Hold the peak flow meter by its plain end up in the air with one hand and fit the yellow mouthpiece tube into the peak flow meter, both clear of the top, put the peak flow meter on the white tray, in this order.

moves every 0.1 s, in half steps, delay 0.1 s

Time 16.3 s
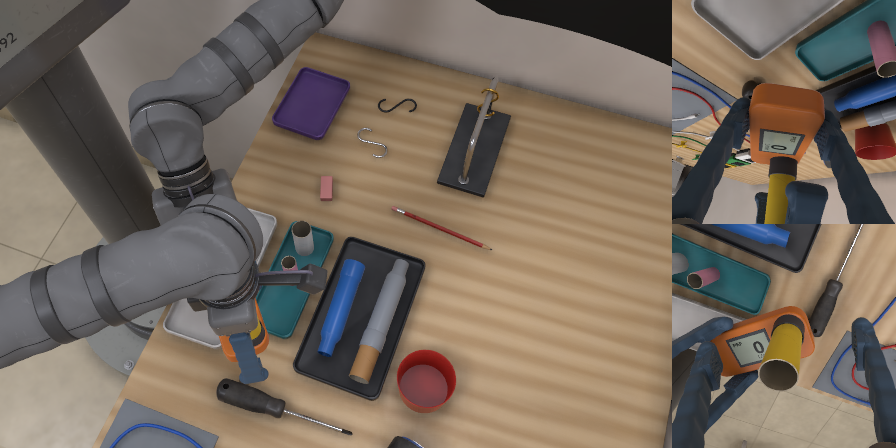C562 R466709325497599512517513402124e386652300 L457721340519583447594501534061e501654435

R496482512560502509500 L501496497467502494500
R497486514566500510500 L501496497464502493500
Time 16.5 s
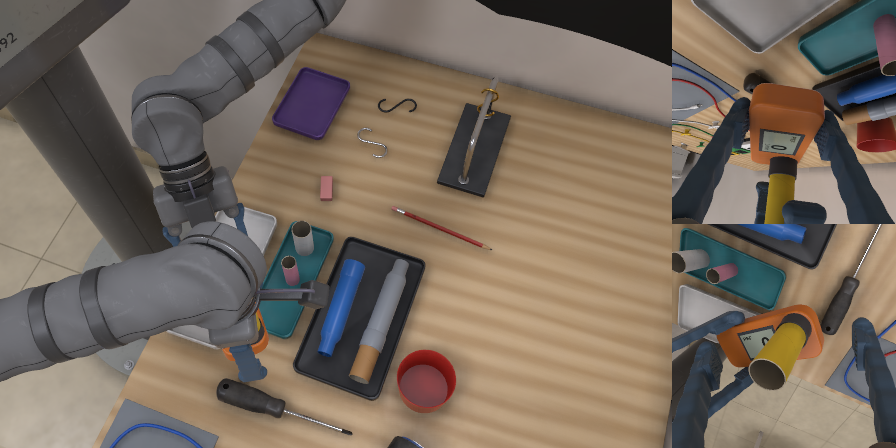C562 R466707326494596528515529405124e386655301 L457721340520577440594502534061e502658438

R497488514567500512500 L501496497463502492500
R497490517566500510500 L501496497463500492500
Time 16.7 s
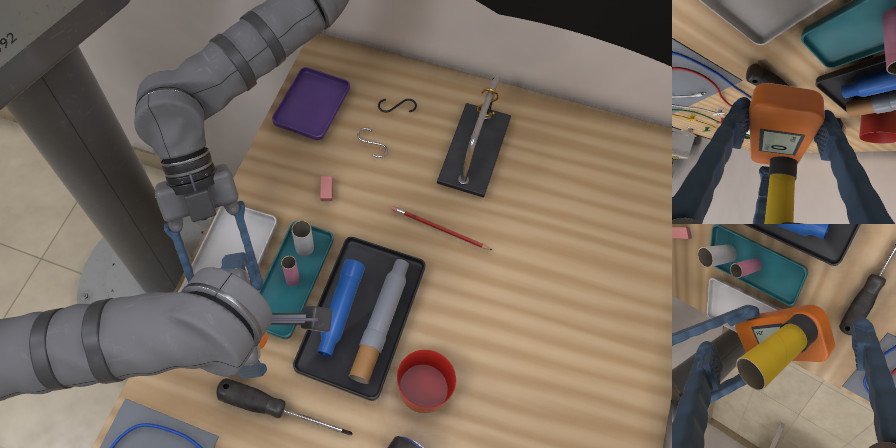C562 R465706327491589546514546413124e388657302 L457721340521571432594504533061e503663442

R497494517560500509500 L499496498464500493500
R495498518553500507500 L499498498469500494500
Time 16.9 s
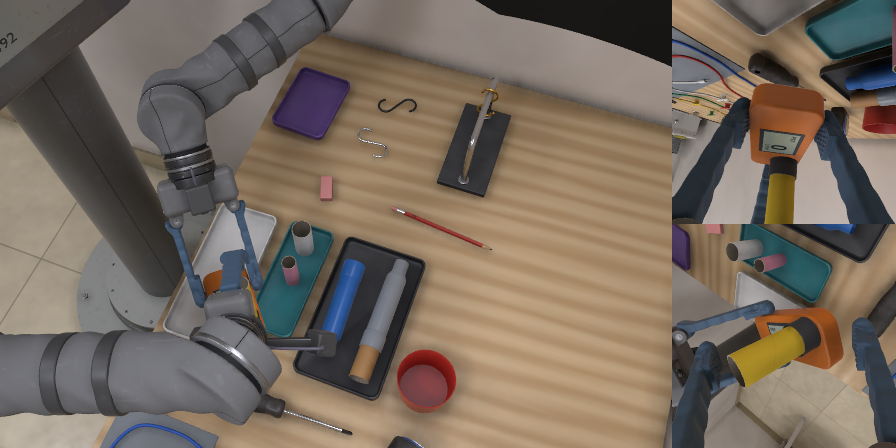C562 R465705329489579561513562422124e390658303 L457721339522563426594505533061e503668445

R496500519543500506500 L499498498475502495500
R496504519529500504500 L500498500483500497500
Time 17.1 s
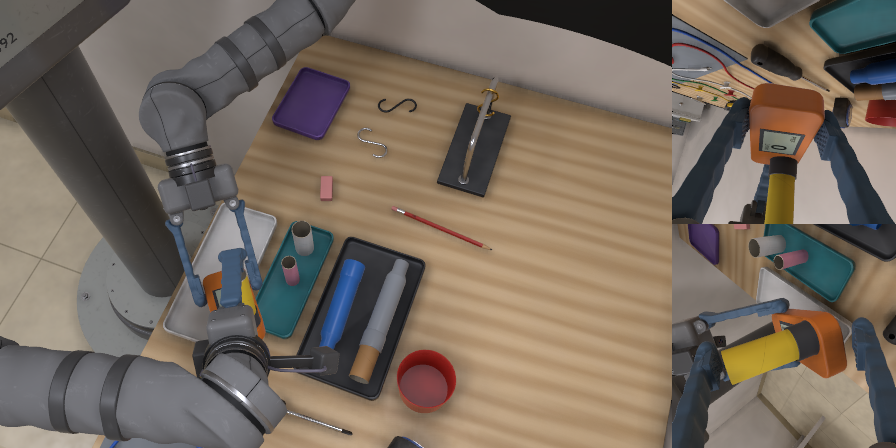C562 R465705330488569571512572432124e392660304 L457721339523557421595506532061e503672447

R497506517517500503465 L500498500489500498500
R497506509508500502500
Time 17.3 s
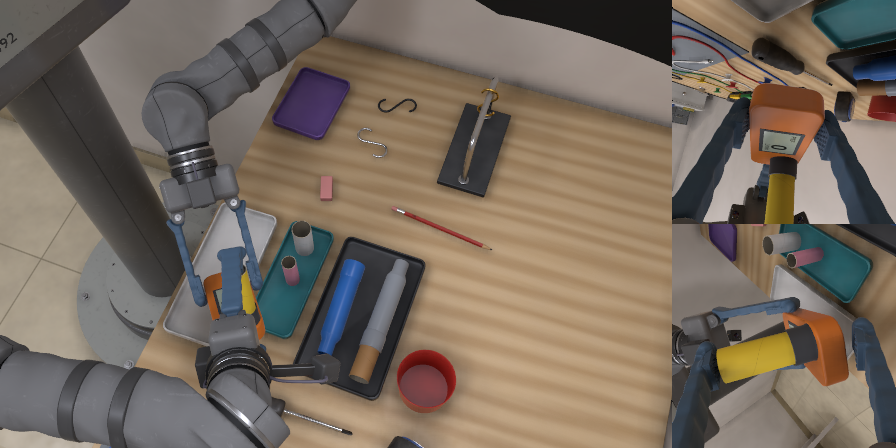C562 R465706332487565575511576436124e392662305 L457720339523554419595507532061e502674449

R499508503
hold
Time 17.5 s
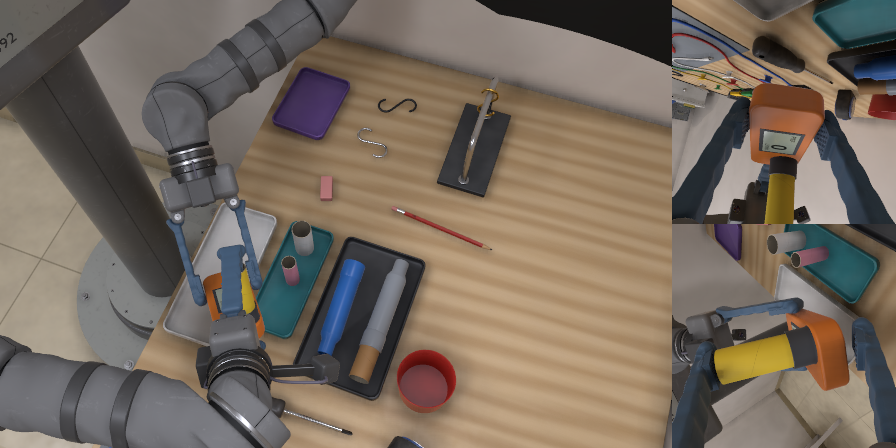C562 R464706332487563576511577437124e393663305 L457720339523553418595507532061e502675449

R500504500
hold
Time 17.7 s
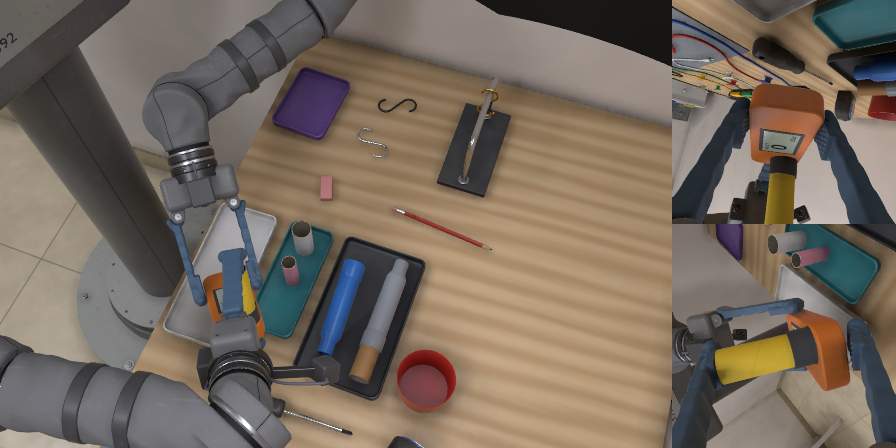C562 R464706332487563576511577438105e393663305 L457721339523553418595508532061e502675449

hold
hold
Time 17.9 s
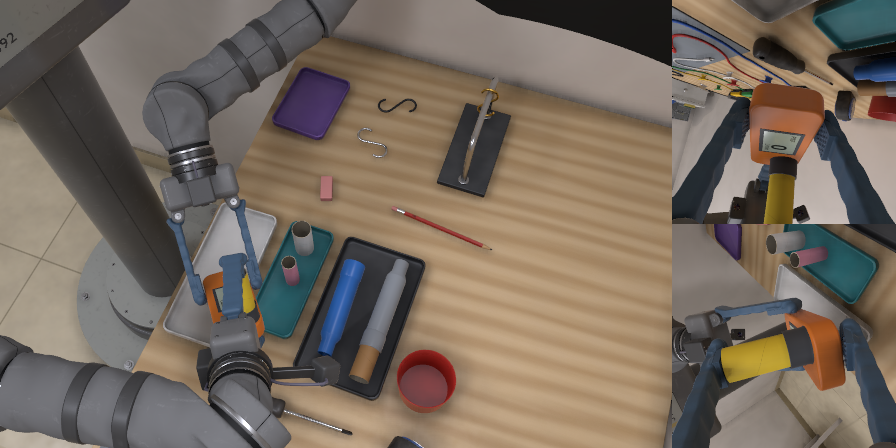C562 R464707332487564576511577437102e393663305 L457721340523553418595508532061e502675449

hold
hold
hold
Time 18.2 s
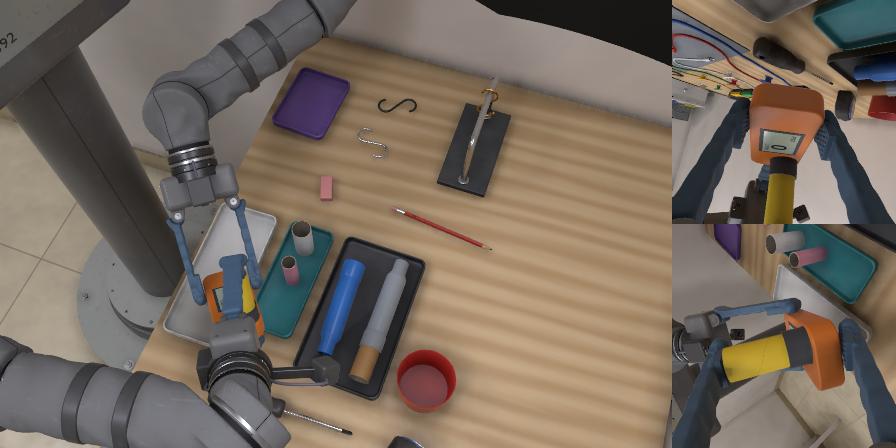C562 R464707332487564576511577437101e393663305 L457721340523553418595508532061e502675449

hold
R499500503
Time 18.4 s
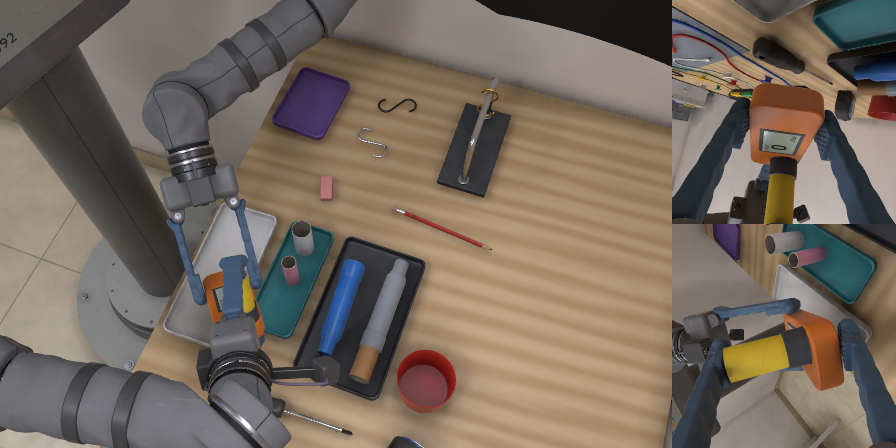C562 R464707331487564575511577437098e393662305 L457721340523553418595507532061e502674449

hold
hold
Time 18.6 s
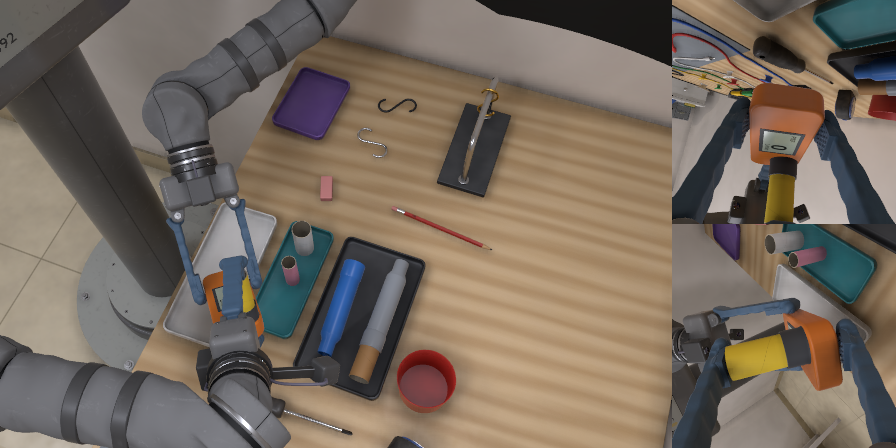C562 R464707331487564576511577437097e393662305 L457721340523553418595508532061e502675449

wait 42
R501500504501502502519 L502498499
R501498502501502502527 L500498500
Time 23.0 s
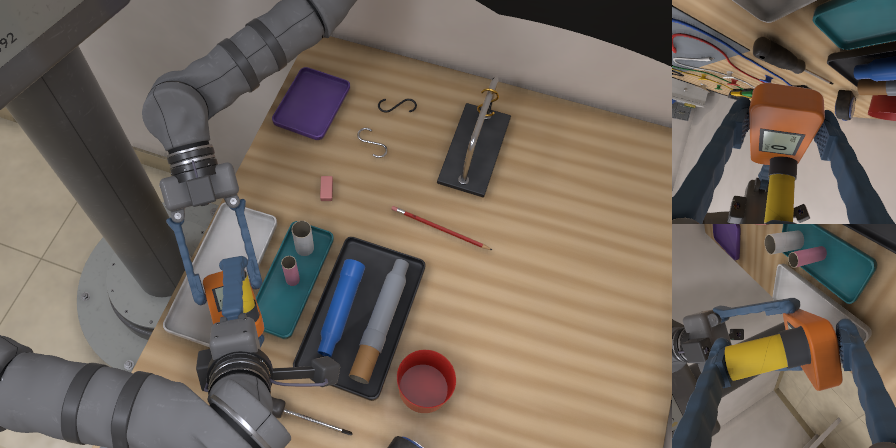C562 R464707331487564576511577437097e393662305 L457721340523553418595508531061e503675449

R503492493
R505482482
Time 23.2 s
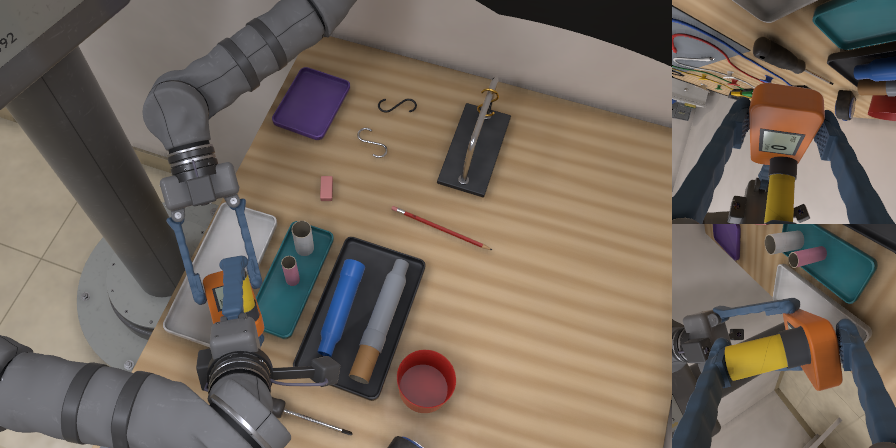C562 R464706332487564576511577437106e393662305 L457720340523553418595507531061e503674449

R506474469
R506466459500502500500 L499500503502502499500
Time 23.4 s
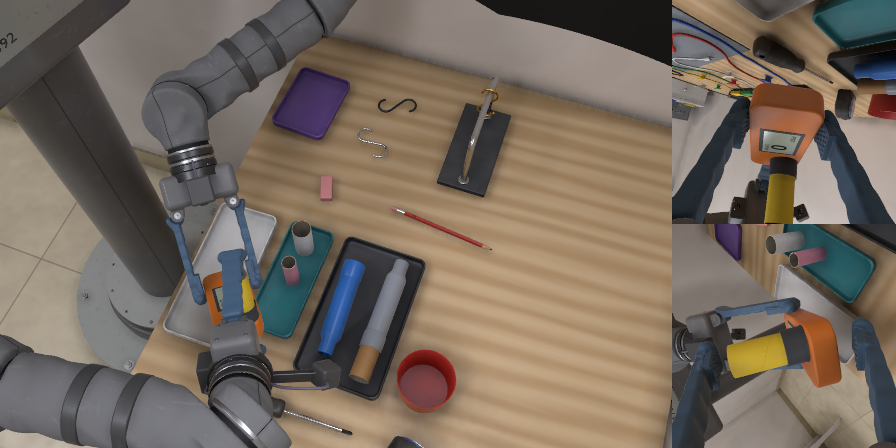C562 R465705329487563576510577437124e394660306 L457720339523553418595507532061e502675449

R511458449500512500500 L494502512509512499500e511468505
R513452442500524500500 L490506524519522496500e518440509
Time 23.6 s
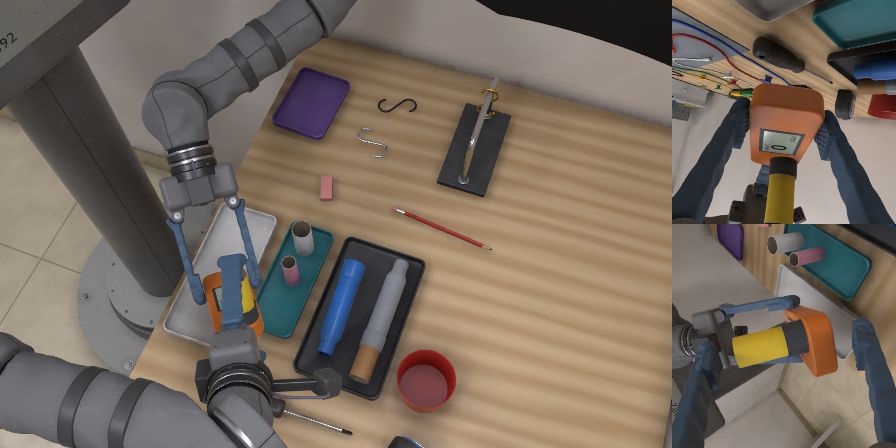C562 R466702326488563576509577437124e396657306 L457721340522554419595506530061e503674449

R512456448500538500500 L481508540534538496500e526402513
R512466458500548500500 L476512553544550494500e526376513
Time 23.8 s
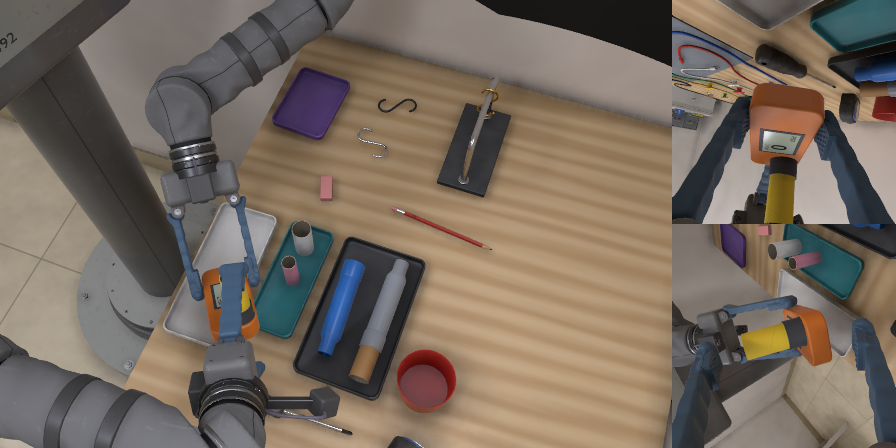C562 R467698321495563577504577437124e394656305 L456721343516559421597503522061e505667450

R508476470500546500500 L472512561551558493500e519356506
R508482480500538500500 L471514567554562494500e507350495
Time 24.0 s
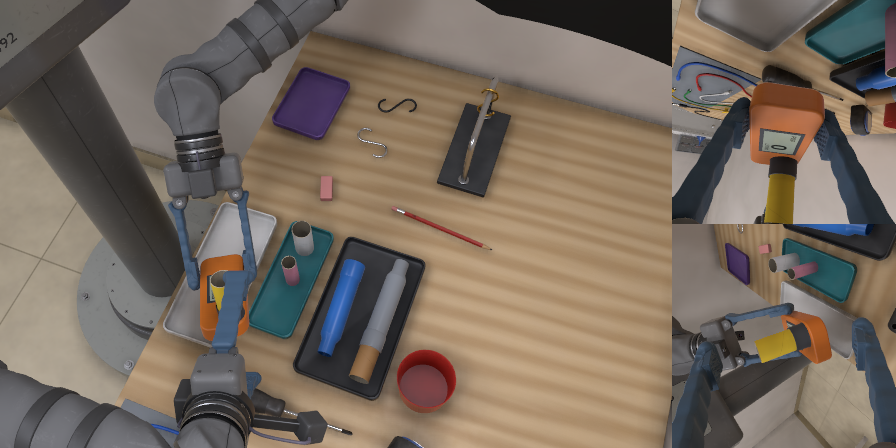C562 R467696318505563577494577437124e388658302 L453723347506569428600499507061e507657451

R506488488499524498500 L470518569554562494500
L471526567554560494500
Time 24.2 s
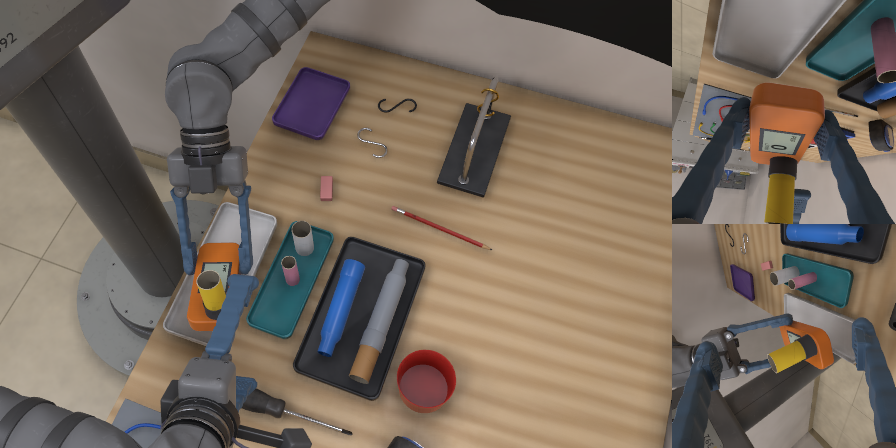C562 R468694317512564576489577437124e384660300 L451724353496579439599497489061e507645451

R501498497 L477554555544548496500
L485586537532536497500
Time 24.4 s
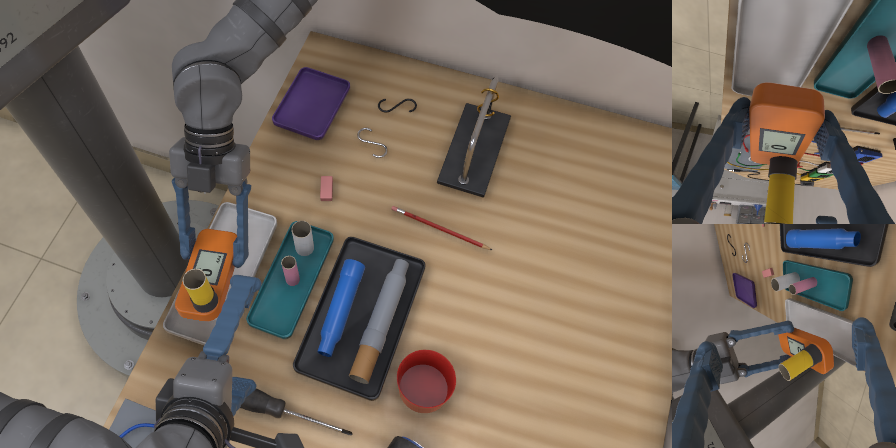C562 R468694317514564576488577437124e383661299 L449727358489587452596498473061e505637448

L492602523519520499500
L496598512
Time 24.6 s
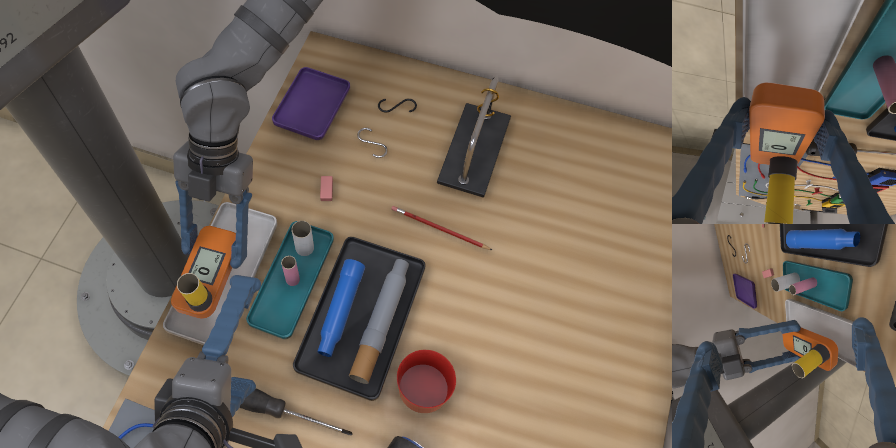C562 R468694317514564576488577437124e382661299 L448736360486590460594500466061e505639444

L499574506
L499552503
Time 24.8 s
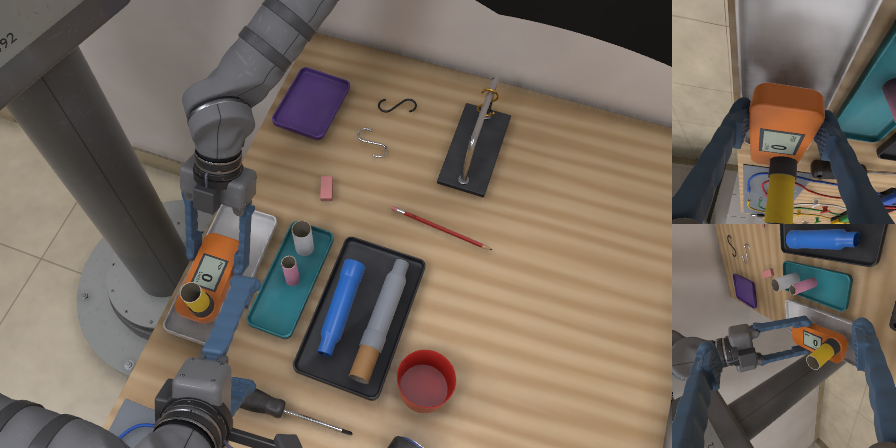C562 R468694317514564576488577437124e382661299 L448743361485591461594500465061e504645443

L500530500
hold
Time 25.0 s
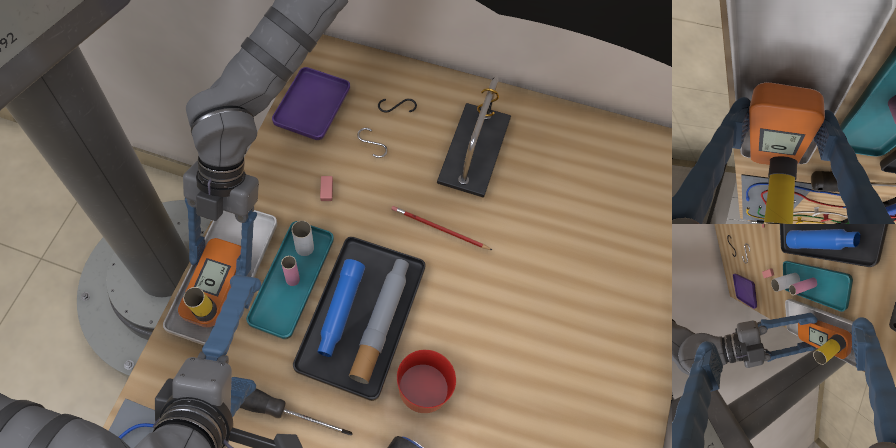C562 R468694317514564576488577437124e382661299 L448746361485591461594500465061e504647443

hold
hold
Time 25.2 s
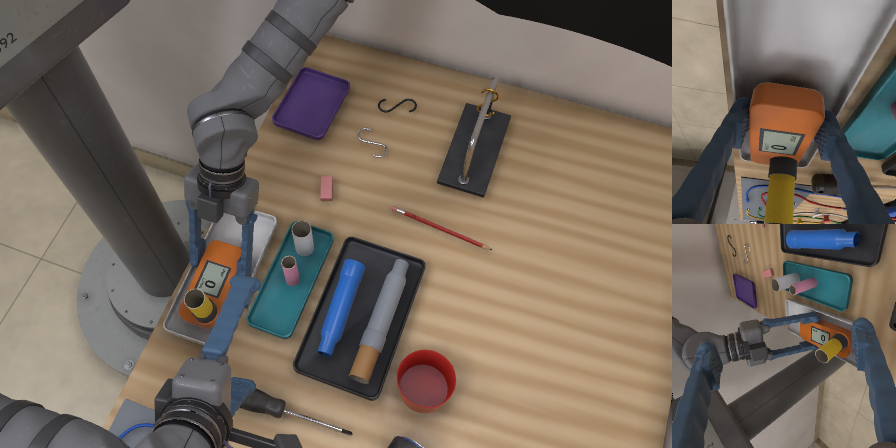C562 R468694317514564576488577437124e382661299 L448746361485590460594500465061e505648443

hold
L500502500502500499510
L500502500502500499504
hold
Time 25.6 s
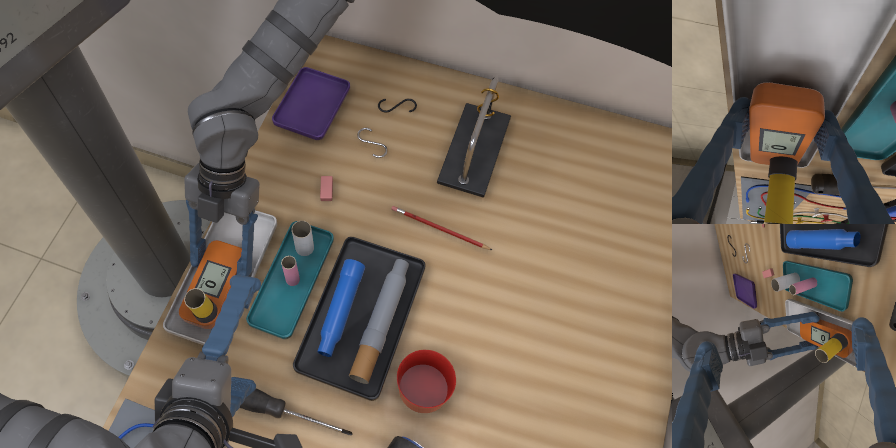C562 R468694317514564576488577437124e382661299 L448746361485590460594500465061e505648443

hold
L500498500
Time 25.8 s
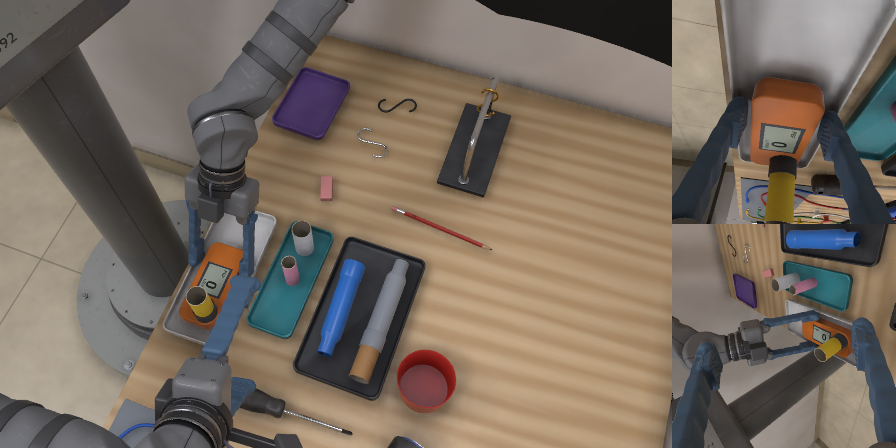C562 R468694317514564576488577437124e382661299 L448747361485591460594500465065e504648443

L500494500
L500482500
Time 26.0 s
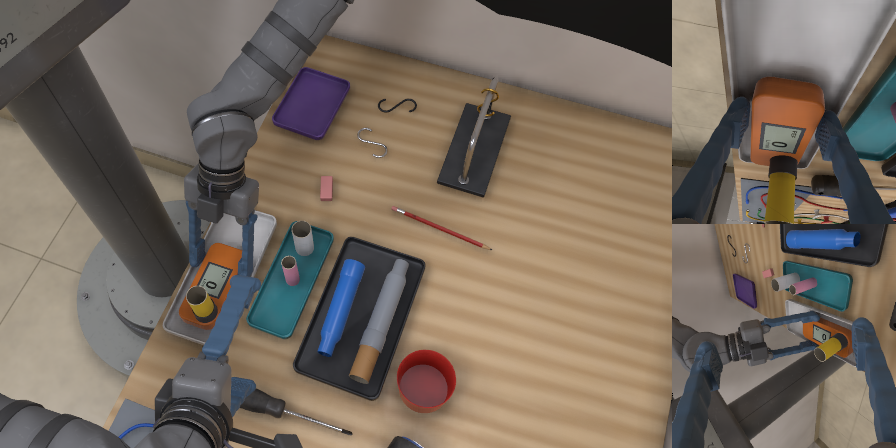C562 R468694317514564576488577437124e382661299 L448746361486591461594500465065e504648443

L500464500
L502442503
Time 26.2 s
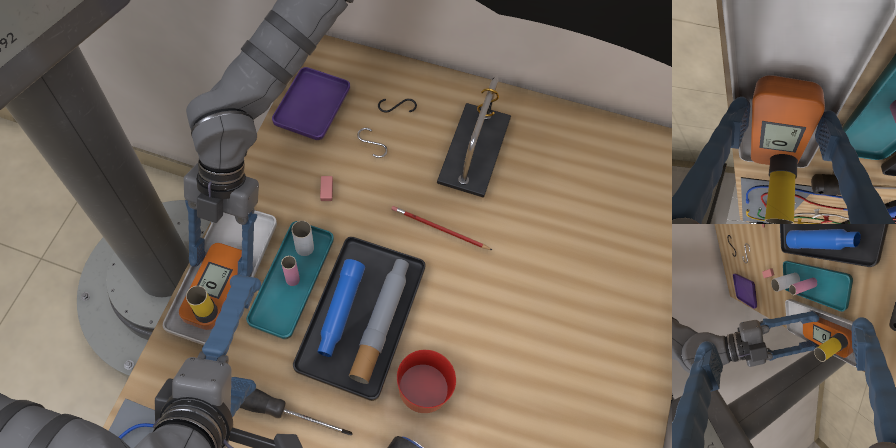C562 R468694317514564576488577437124e382661299 L448745361486591461594500465065e504646443

L503418508
L504402512e500416524
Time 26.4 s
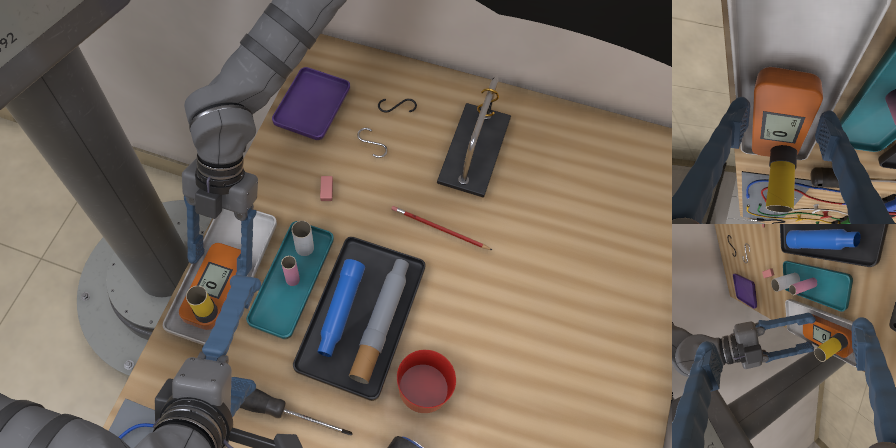C562 R468694317514564576488577437124e382661299 L448740361486591461594500465065e505642444

L506396515e499412530
L506408515500500500535e497422531
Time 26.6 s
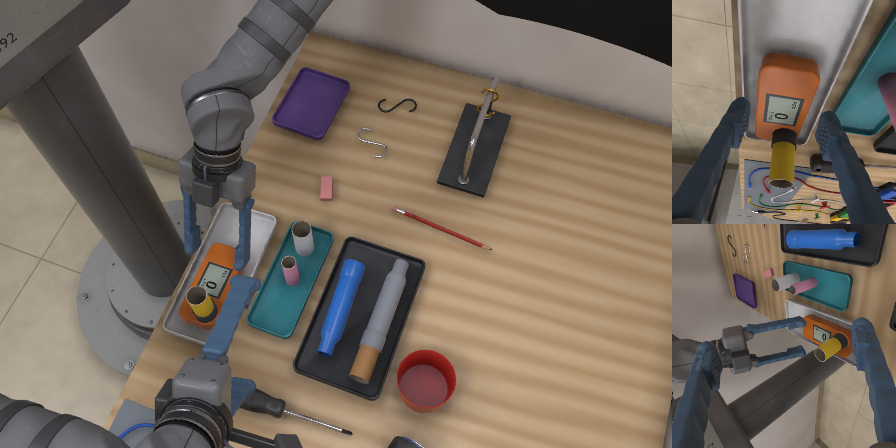C562 R468694317514564576488577437124e382661299 L448732362486591460594499465065e505634447

L504428512
L501452509
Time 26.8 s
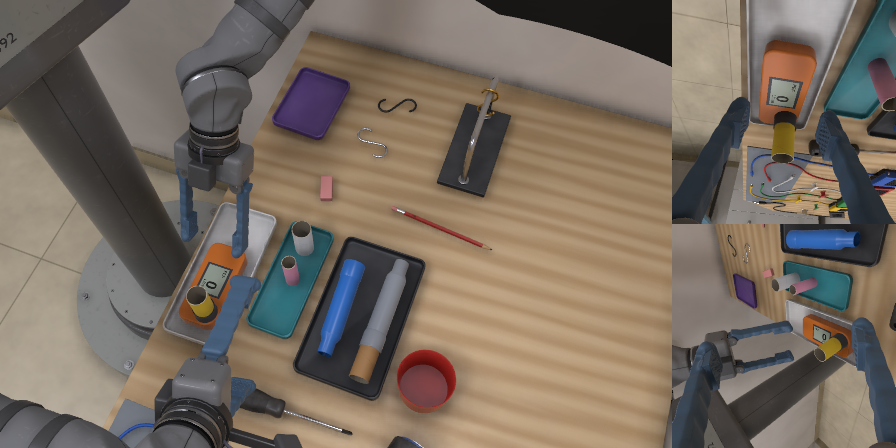C562 R468694317514564576488577437124e382661299 L449724363486591460594499465065e505629449

L501474504
hold
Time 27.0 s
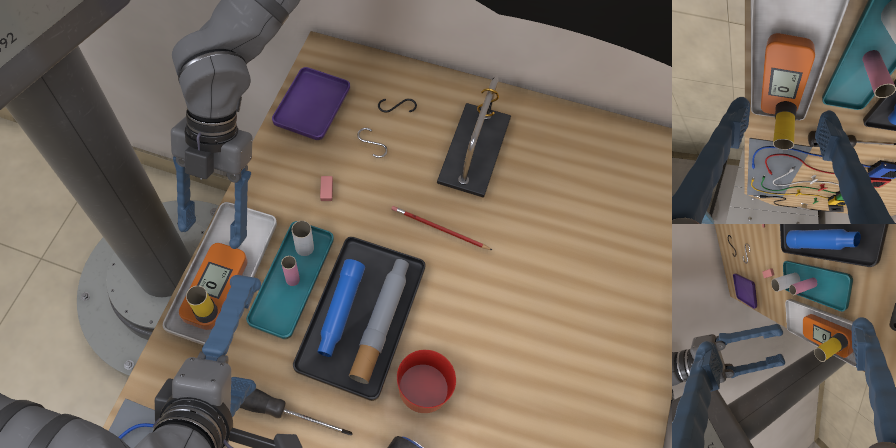C562 R468694317514564576488577437124e382661299 L449720364486591460594499465081e504626451

hold
hold
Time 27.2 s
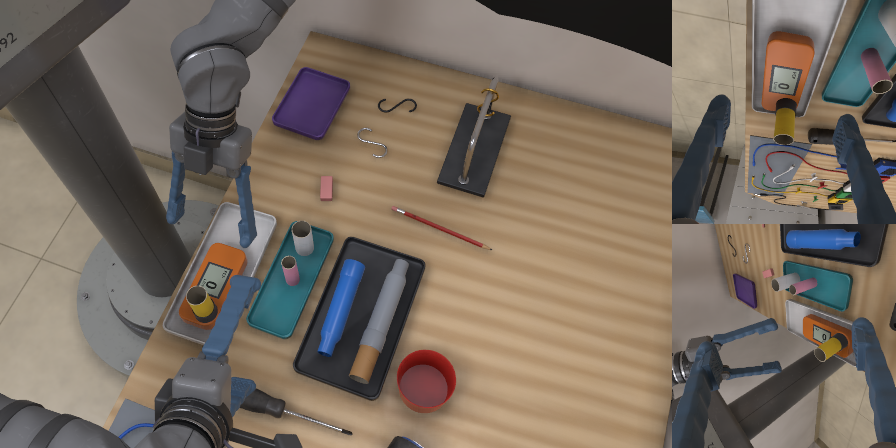C562 R468694317514564576488577437124e382661299 L449720364486591460594499465100e504626451

hold
hold
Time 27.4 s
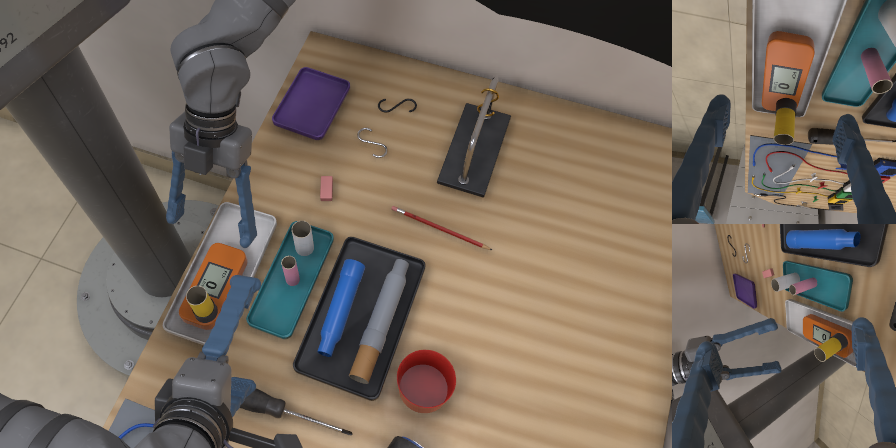C562 R468694317514564576488577437124e382661299 L449720364486591460594499465100e504626451

hold
hold
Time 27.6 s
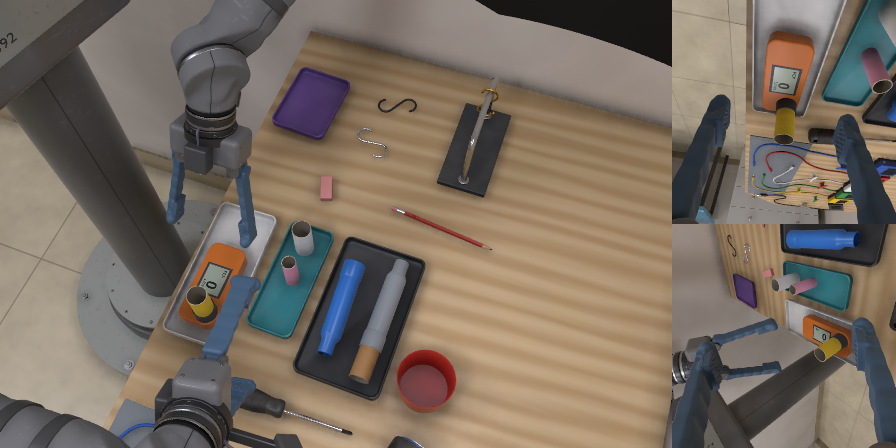C562 R468694317514564576488577437124e382661299 L449720364486591460594499465100e504626451

hold
hold
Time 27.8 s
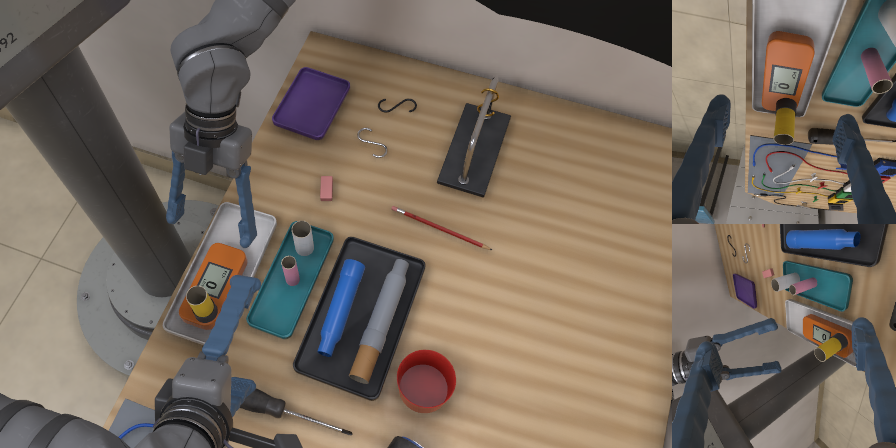C562 R468694317514564576488577437124e382661299 L449720364486591460594499465100e504626451

hold
hold
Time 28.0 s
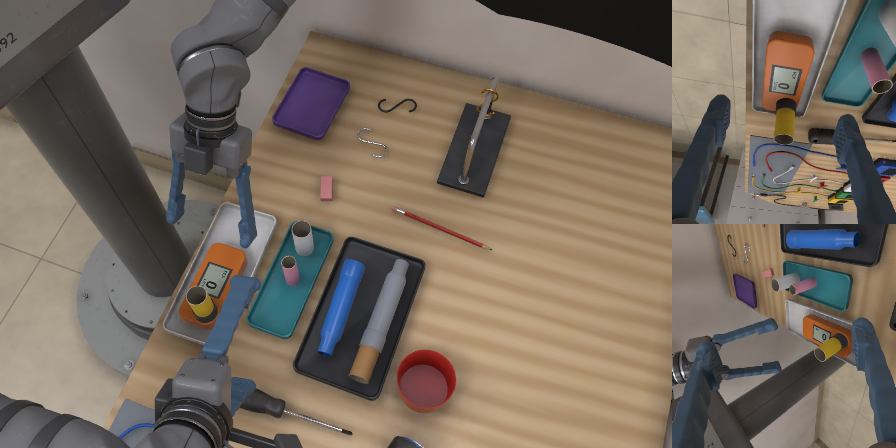C562 R468694317514564576488577437124e382661299 L449720364486591460594499465100e504626451

done
